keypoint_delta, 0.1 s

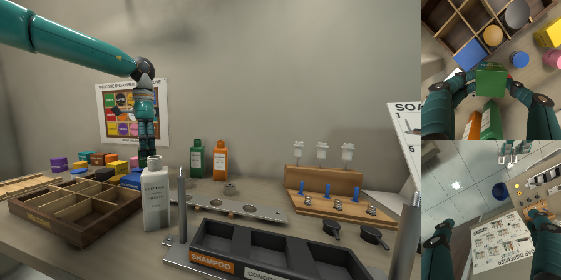R 470 -207 -7, 0 100 1, -76 -1 65, 126, tips 0 -75 146, 12 74 147, -12 74 147. L -202 91 435, -1 100 0, -47 0 88, 44, tips 0 31 145, 12 -30 146, -12 -31 146. Base. Head 40 8. Camera 220, 0 14 99, 100 0 0

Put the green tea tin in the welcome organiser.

R500500500 L440499501520501492480501508t500481494i500516496m500515496
